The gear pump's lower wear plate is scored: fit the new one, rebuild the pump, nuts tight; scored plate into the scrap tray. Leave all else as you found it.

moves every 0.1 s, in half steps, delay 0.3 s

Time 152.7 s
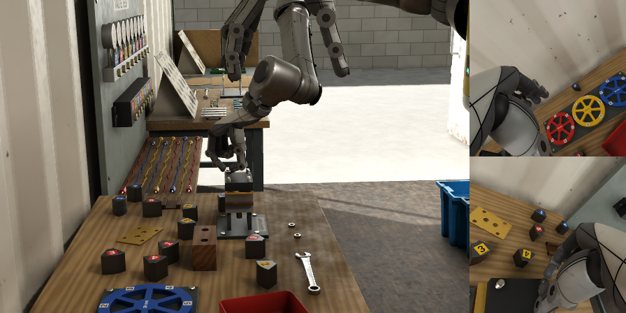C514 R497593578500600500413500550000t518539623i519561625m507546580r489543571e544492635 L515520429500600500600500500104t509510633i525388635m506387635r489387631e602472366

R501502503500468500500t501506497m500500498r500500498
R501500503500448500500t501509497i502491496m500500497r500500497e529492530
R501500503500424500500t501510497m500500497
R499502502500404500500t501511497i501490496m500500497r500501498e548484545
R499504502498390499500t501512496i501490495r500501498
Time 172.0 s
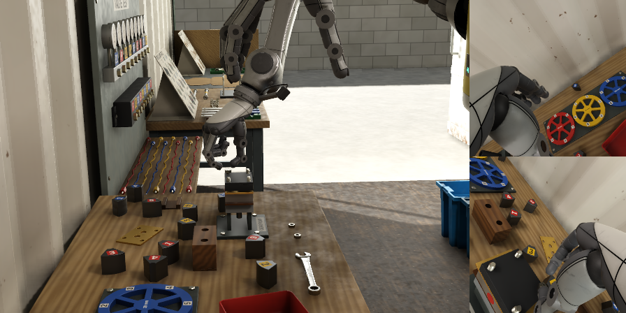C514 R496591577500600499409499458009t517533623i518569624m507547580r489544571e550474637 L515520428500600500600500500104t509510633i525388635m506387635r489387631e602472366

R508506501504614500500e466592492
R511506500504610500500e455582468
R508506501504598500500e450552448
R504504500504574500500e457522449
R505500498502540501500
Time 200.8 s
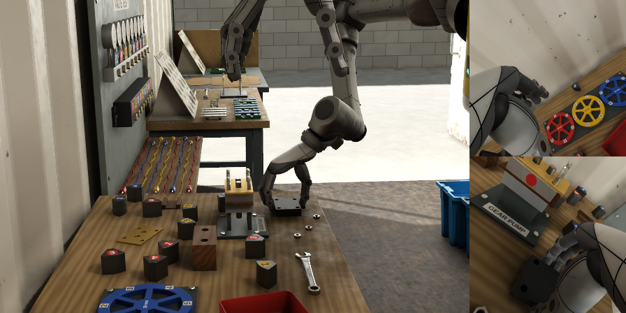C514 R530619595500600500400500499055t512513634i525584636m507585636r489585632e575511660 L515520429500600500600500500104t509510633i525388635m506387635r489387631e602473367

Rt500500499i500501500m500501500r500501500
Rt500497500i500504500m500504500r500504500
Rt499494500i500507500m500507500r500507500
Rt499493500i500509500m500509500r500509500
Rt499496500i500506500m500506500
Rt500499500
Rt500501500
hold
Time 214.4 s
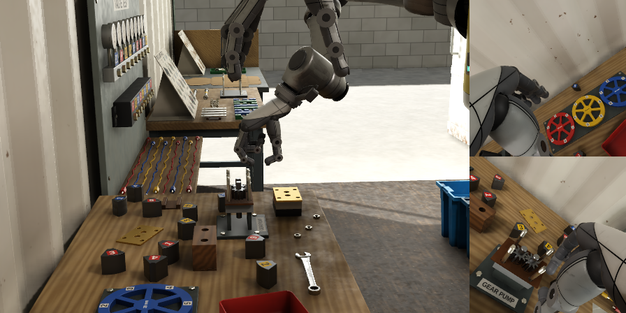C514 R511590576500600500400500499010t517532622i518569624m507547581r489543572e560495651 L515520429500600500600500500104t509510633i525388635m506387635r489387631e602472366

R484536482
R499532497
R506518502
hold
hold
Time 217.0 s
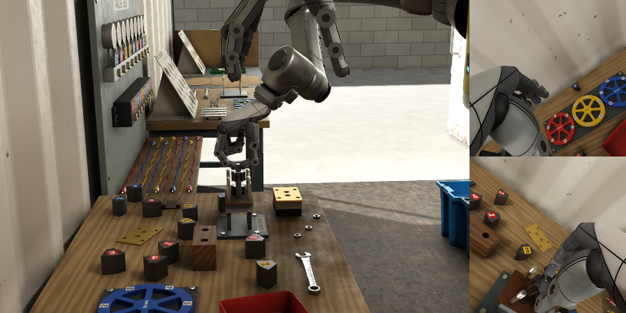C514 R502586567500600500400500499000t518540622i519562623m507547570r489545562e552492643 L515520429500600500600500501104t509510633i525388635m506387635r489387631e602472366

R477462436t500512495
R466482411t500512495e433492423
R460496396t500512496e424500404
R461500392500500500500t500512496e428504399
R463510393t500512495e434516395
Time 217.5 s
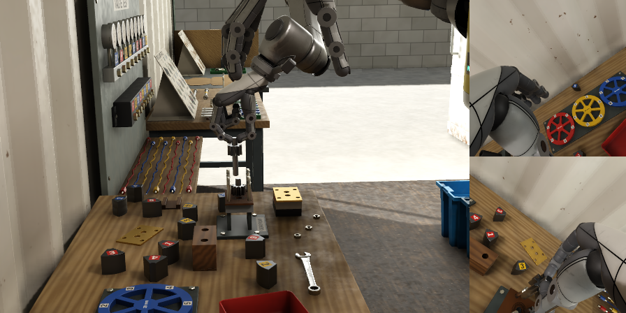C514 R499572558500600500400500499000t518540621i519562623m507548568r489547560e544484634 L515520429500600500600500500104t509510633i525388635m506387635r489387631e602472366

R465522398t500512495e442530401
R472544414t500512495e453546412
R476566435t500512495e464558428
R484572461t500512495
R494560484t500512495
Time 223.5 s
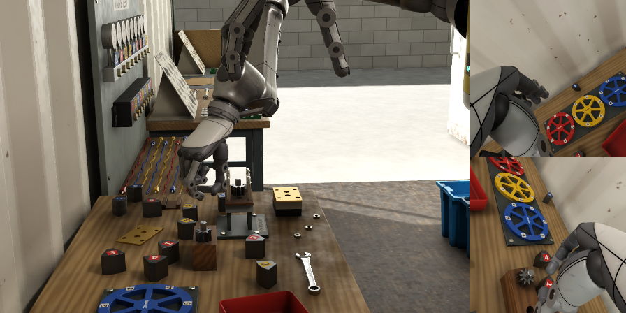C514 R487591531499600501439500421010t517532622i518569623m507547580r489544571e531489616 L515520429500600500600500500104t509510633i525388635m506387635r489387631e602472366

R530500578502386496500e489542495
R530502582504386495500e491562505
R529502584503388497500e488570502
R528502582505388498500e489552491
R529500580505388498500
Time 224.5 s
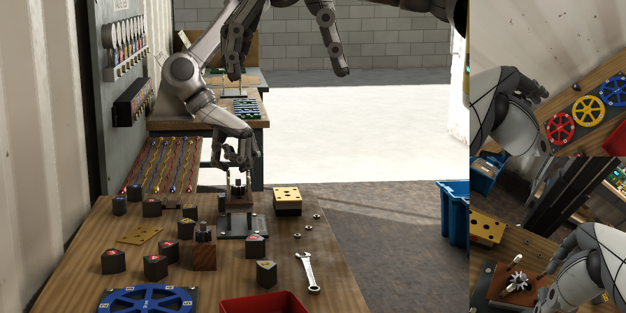C514 R501591570499600499599501485010t517532622i518569623m507547580r489544571e529491611 L515520429500600500600500500104t509510633i525388635m506387635r489387631e602472366

R503514503
hold
R502500501
hold
Rt500499500
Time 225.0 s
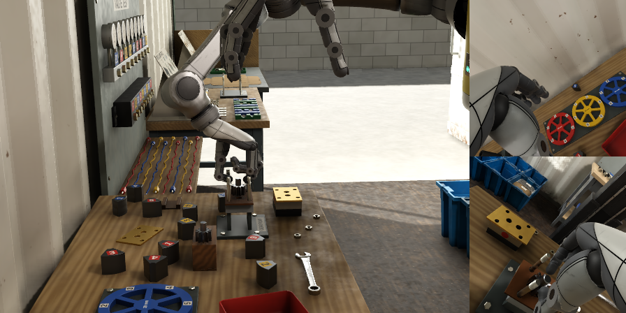C514 R502598573500600500600500501010t517532622i518569623m507547580r489544571e528497611 L515520429500600500600500500104t509510633i525388635m506387635r489387631e602472366

Rt500503500i500497500
Ri501496500
Rt501504500i501496500
Rt501504500i501495500
Ri500496500
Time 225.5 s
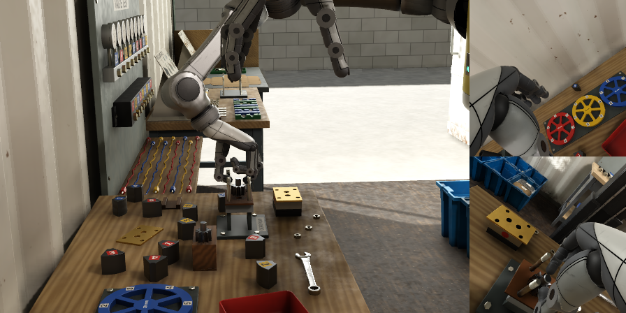C514 R502599573500600500600500501008t517533622i518568623m507547580r489544571e528497610 L515520429500600500600500500104t509510633i525388635m506387635r489387631e602472366

Rt501504500i500495500
Rt501504501i500501500
Rt500501500i500498499
Rt500505498i501492496m500500498r500500498
R504498502t501510495i503486493m500500496r500500497
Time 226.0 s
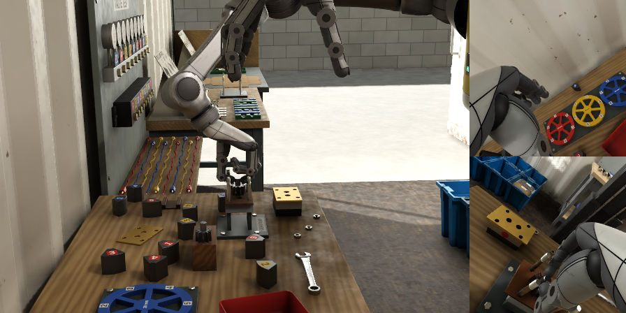C514 R502599573500600500600500501001t518537622i519563624m507547580r489544571e528497611 L515520429500600500600500500104t509510633i525388635m506387635r489387631e602472366

R504492502t501512495i503487493r500500497
R502482501t501513495i502487494m500500497r500500497
R502470501t501512496m500500497r500500497
R504462502t501512496m500500497r500500497
R504448502t501512495m500500497r500501497
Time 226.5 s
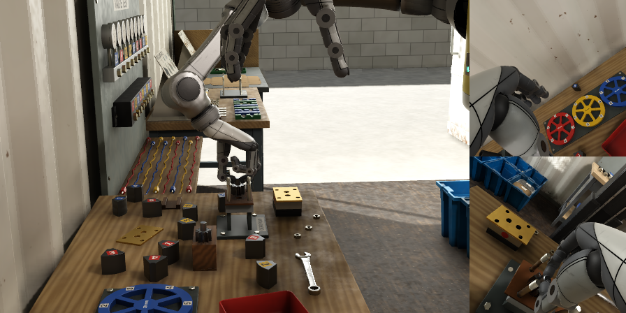C514 R502598573500600500600500501000t518539621i520561623m507547576r489544568e528497611 L515520429500600500600500500104t509510633i525388635m506387635r489387631e602472366

R501432503t501513495m500500497r500501497
R493432482t501513496m500500497r500501497
R478450449t501512496m500501497r500501497
R466472418t501512496
R455490396t501512495m500501498r500501499e465522404
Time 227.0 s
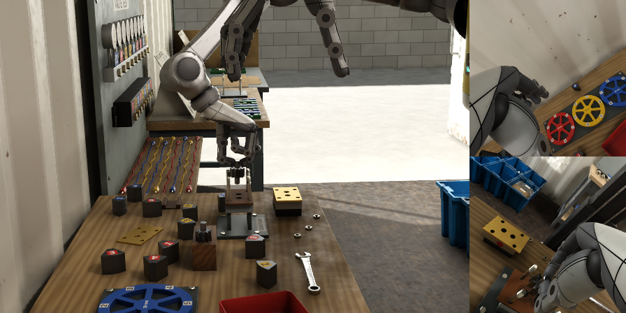C514 R502587573500600500600500501000t518539621i519561623m507547572r489545564e530489613 L515520429500600500600500500104t509510633i525388635m506387635r489387631e602472366

R452504388t501512495m500501499r500501499e466536392
R453514391t501512495e470554387
R461540407t501512496e478572393
R472570429t501512496e487586403
R483580458t501512496
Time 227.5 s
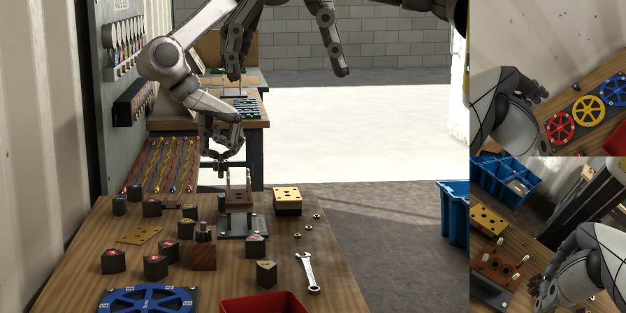C514 R491581548501600501600499501000t518539622i519561623m507548568r489546560e522494589 L515520429500600500600500500104t509510633i525388635m506387635r489387631e602472366

R493568482t501512496
R501542498t501512495
R505518504499498502500t501512495
Rt501512495
R503498503499500502500t501512496
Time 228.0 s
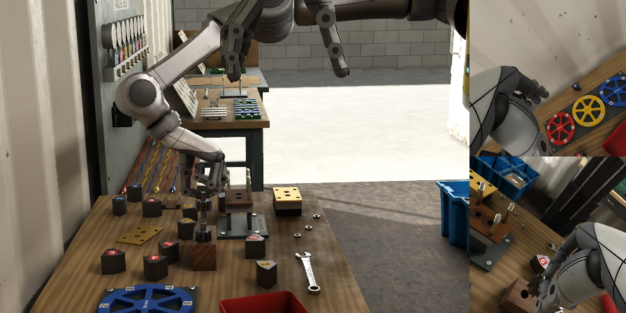C514 R485597534501600500600499501000t518539622i519561623m507548568r489546560e521511574 L515520429500600500600500500104t509510633i525388635m506387635r489387631e602472366

Rt501512496
Rt501512496
R503500503t501512495
R506504502502500496500t501512495
R506508502t501512495
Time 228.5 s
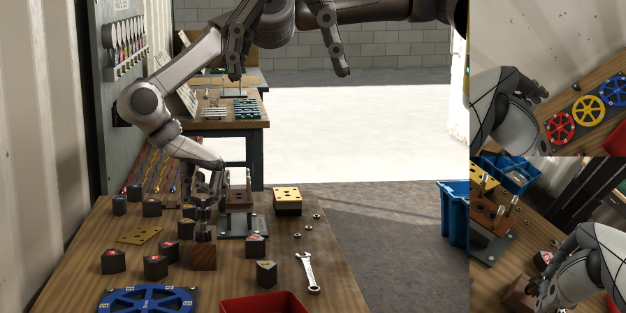C514 R485598535500600500600500501000t518539622i519561623m507548568r489546560e521511574 L515520429500600500600500500104t509510633i525388635m506387635r489387631e602472366

R504508502t501512496
R504506502501500498500t501512496
R504504502t501512496
R503506503t501512495
R503506503t501512495
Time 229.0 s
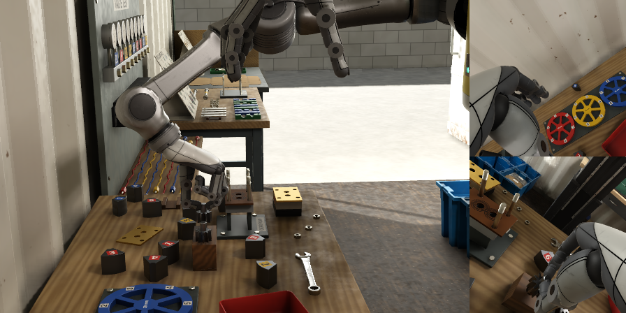C514 R485600535502600501600498501000t518539622i519561623m507548568r489546560e521514572 L515520429500600500600500500104t509510633i525388635m506387635r489387631e602472366

R504508502t501512495
R504508502t500512496
R506510502t500512496
R506510502t500512496
R503506503t500512495
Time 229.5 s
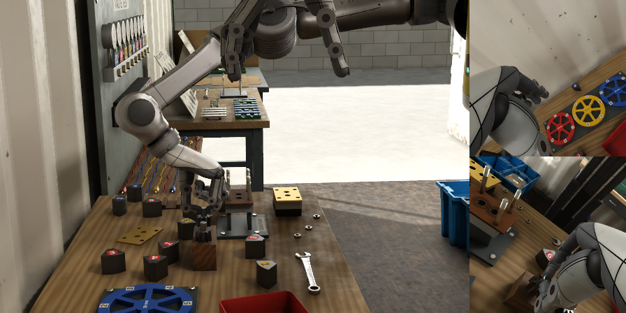C514 R485603535503600501600497501000t518539622i519561623m507548568r489546560e522516571 L515520429500600500600500500104t509510633i525388635m506387635r489387631e602472366

Rt500512495
Rt500512496
R504498502t500512496
Rt500512496i502488494
Rt500506498i501494497
Rt500500499i500499500
Rt500499500i500501500
hold
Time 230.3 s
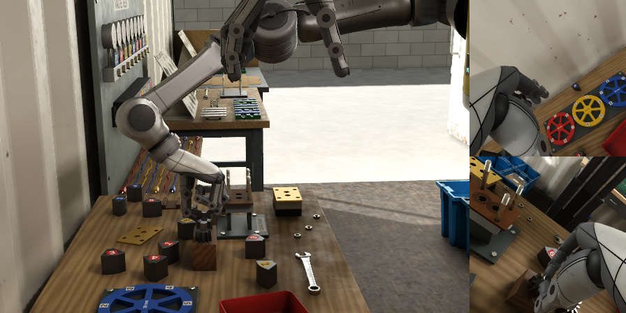C514 R485604535503600501600497501000t518539622i519562624m507548568r489546560e522518571 L515520429500600500600500500104t509510633i525388635m506387635r489387631e602472366

Rt500499500i500501500
Ri500501500
Rt499495500i499506500m500500501r500499501
Rt499495500i499507499m500499506r500498505
Ri499505500m500498508r500499506
Rt500499500m499498508r500499506
R503486503m499500506r500499506
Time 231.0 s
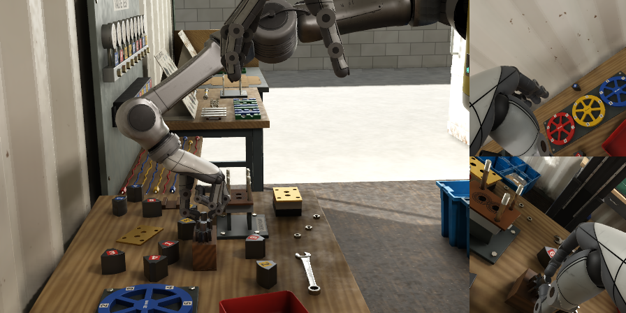C514 R485604535503600501600497501007t517534622i518566624m507548569r489546561e522518571 L515520429500600500600500500104t509510633i525388635m506387635r489387631e602472366

R503466503r500499505
R504452502i500499500
R506452502m500500502
R505464504
hold
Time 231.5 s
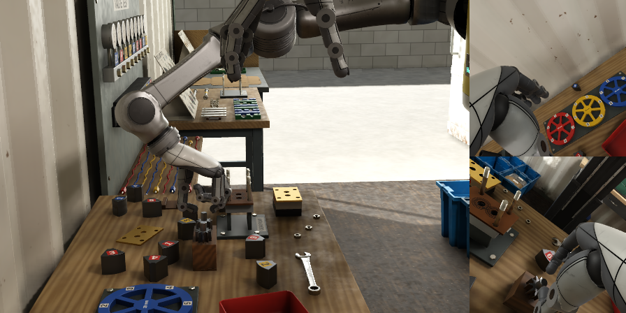C514 R485600535502600501600498501010t517532622i518570624m506547579r489544570e521515572 L515520429500600500600500500104t509510633i525388635m506387635r489387631e602472366

hold
R502498501m500501500
hold
hold
hold
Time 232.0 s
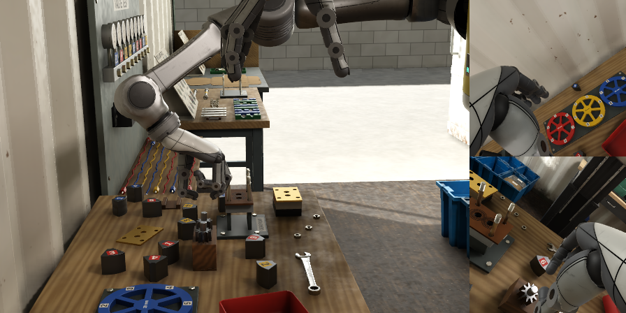C514 R485594535503600501600497501010t517532622i518570624m507546580r489544571e521510574 L515520429500600500600500500104t509510633i525388635m506387635r489387631e602472366

R505498504
R507498505
hold
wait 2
Rt500499502i500502502m500500502
Rt498491508i499512509m499500513r500499506
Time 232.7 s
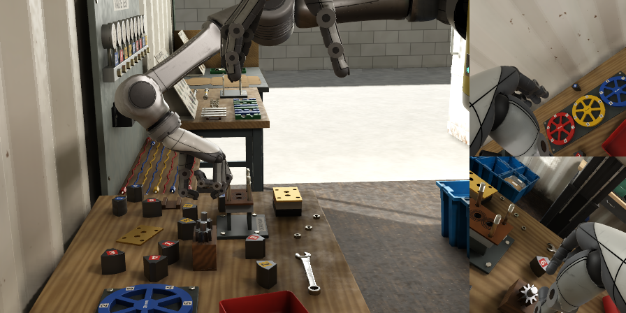C514 R485594535503600501600497501010t517532622i518570624m507547580r489544571e521509574 L515520429500600500600500500104t509510633i525388635m506387635r489387631e602472366

Rt495476513i500526512m498516538r499500528
Rt494467509i505532508m498549550r498528554
Rt495468502i506524502m499562538r498559552
Ri506513500m502548516r500567528
Rt499491499i503507499m502522502r501536507
Rt499497500i502504499m501507500r501516498
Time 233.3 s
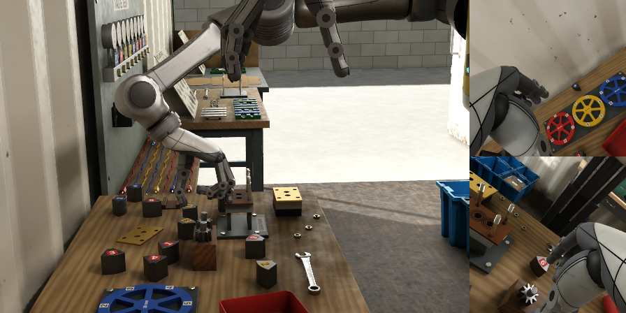C514 R485594535503600501600497501081t510499634i521604636m504590633r487569626e521509574 L515520429500600500600500500104t509510633i525388635m506387635r489387631e602472366

Rt500499500r501507499
R506488507499514502500
R509474515499534502500i500501500
R519464537500564504500
R532466562500592504500e524442652
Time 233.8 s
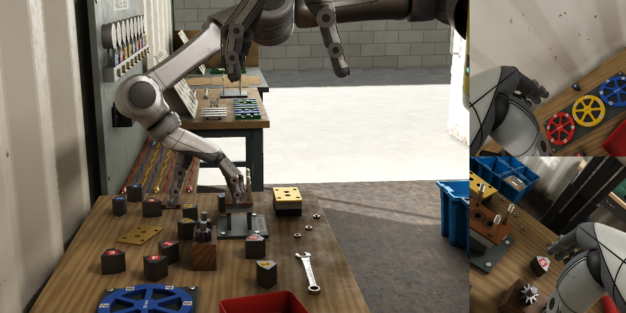C514 R485594535502600501600498498104t509490633i525612635m506612636r489613632e521508576 L515520429500600500600500500104t509510633i525388635m506387635r489387631e602472366

R545472587500610504500e549438684
R554484602500616504500e575446691
R558492608500618504500e595454680
R560496608501618503500
R549512589502596501500
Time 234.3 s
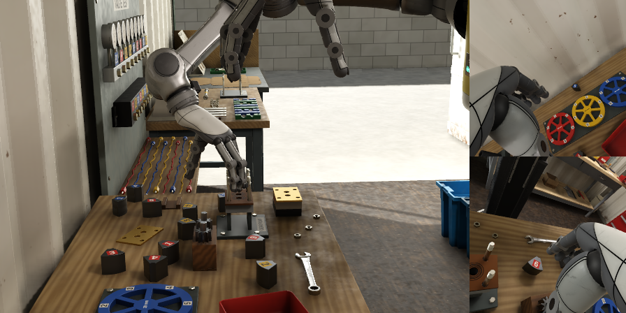C514 R493587552498600503567504426104t509490633i525612635m506612636r489613632e530493615 L515520429500600500600500500104t509510633i525388635m506387635r489387631e602472366

R532536557500562500500
R514558528500530500500
R504570511
R502566501
R504554500
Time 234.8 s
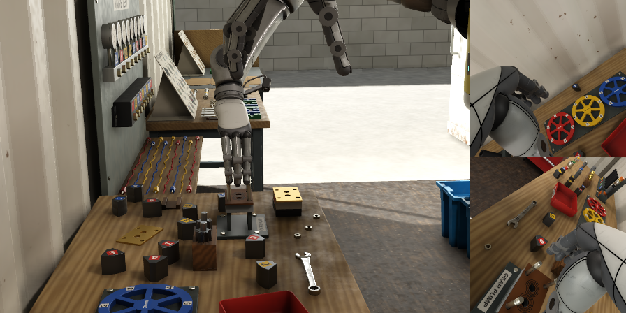C514 R504592570500600505503505400104t509490633i525612635m506612636r489613632e548488639 L516520429500600500600500501104t509510633i525388635m506387635r489387631e602472366

R506534501
hold
R502500501
R502500501
hold
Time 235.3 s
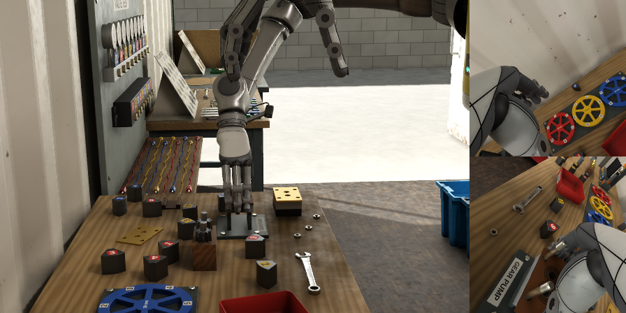C514 R504606571500600505501505400104t509490633i525613635m506612636r489613632e547499639 L515520429500600500600500500104t509510633i525388635m506387635r489387631e602472366

hold
hold
R502498501
hold
R500500500i500499501
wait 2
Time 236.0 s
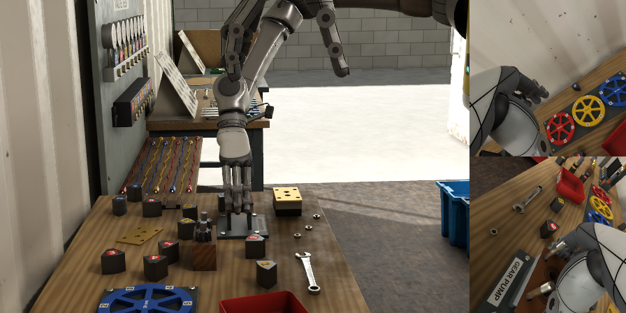C514 R504606571500600506501506400104t509490633i525613635m506612636r489613632e547499639 L515520429500600500600500500104t509510633i525388635m506387635r489387631e602472366

Rt501504501i500496501m500498500r500498500
Rt501507501i500493501m500495500r500494500
Rm500492499r500491500
Rt500501500i500499500m500497500r500494500
Rt500511502i500494501r500499500
Rt500524503i499488503m500498501r500498500
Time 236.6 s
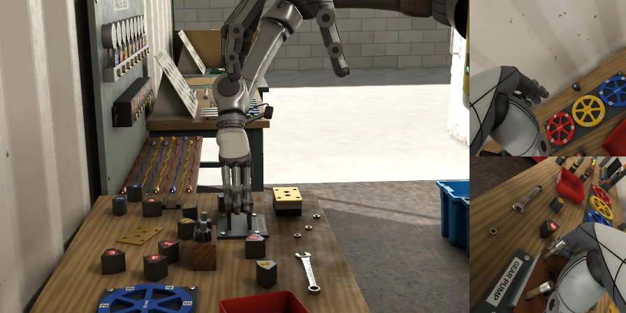C514 R503606570500600506501506400097t509494634i525608635m506607635r489608632e547499639 L515520429500600500600500500104t509510633i525388635m506387635r489387631e602472366

Rt501532502i499483503m500495501r500497500
Rt500530502i499482503r500495501
Rt500530500i499479502m500495500r500494501
Rt500530500
Rt500530500
R502496501t500530501i499482502
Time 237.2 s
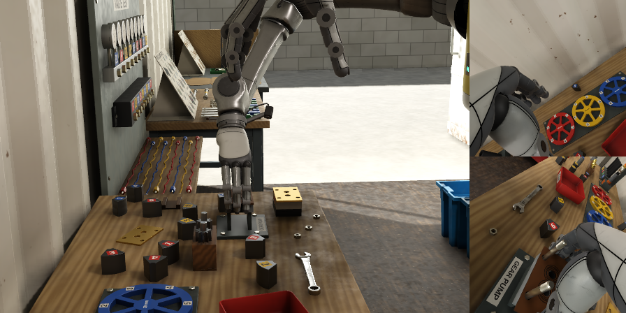C514 R503606570500600506501506400093t510497634i525607635m506604636r489607631e547499639 L515520429500600500600500500104t509510633i525388635m506387635r489387631e602472366

R502486501t500530501
R504474502t500530501
R504466502t500530501
R502464501t500530501
R502462501t500530501
R503462499t500530501
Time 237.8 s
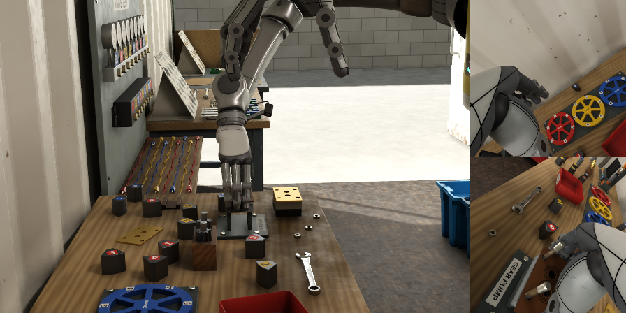C514 R503603571500600505501506400092t510497634i525607635m506604636r489607631e547496640 L515520429500600500600500500104t509510633i525388635m506387635r489387631e602472366

R502462501t500530501
R502462501t499530501
R502464501t499530501
R502466494t499530501
R505470474500498500500t499530501
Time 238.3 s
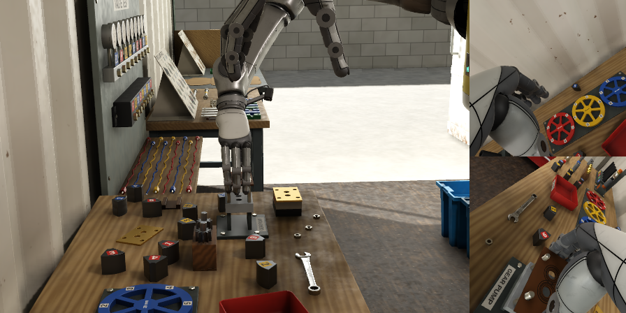C514 R503594571499600506501506400092t510497634i525607635m506604636r489607631e549489641 L515520429500600500600500500104t509510633i525388635m506387635r489387631e602472366

R508474447t499530501
R508486414498496499500t499530501
R510494391498494499500t499530501m501497500
R513496379498494499500t499530501
R513496377498494499500t499530501
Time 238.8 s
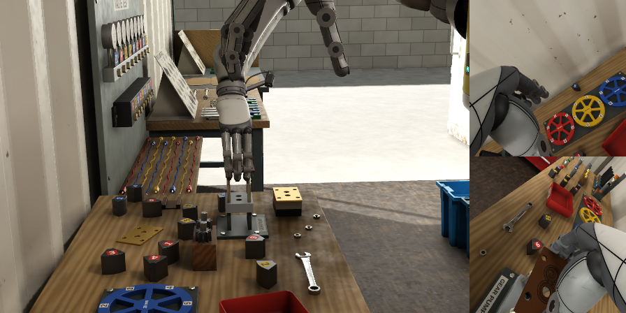C514 R504587563500600505502505400092t510497634i525607635m506604636r489607631e545485635 L515520429500600500600500500104t509510633i525388635m506387635r489387631e602472366

R514496380497494501500t499530501
R514496382497492501500t499530501
R514496382497492501500t499530501
R514498382497494501500t499530501
R514498382497494501500t499530501
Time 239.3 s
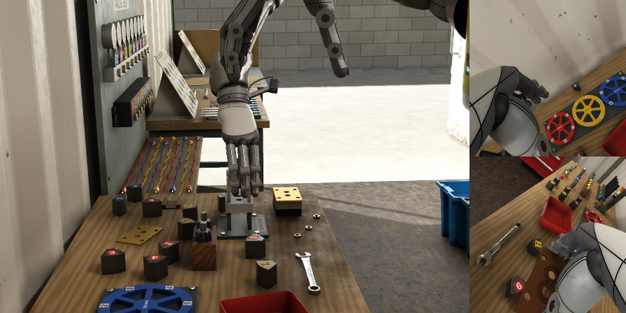C514 R506587531500600504508504400092t510497634i525607635m507604636r489607631e531484613 L515520429500600500600500500104t509510633i525388635m506387635r489387631e602472366

R512498381497494501500t499530501
R512502381497494501500t499530501m499497500
R512504381496494500500t499530501
R514510382496494500500t499530501r500494501
R513516384497492501500t499530500
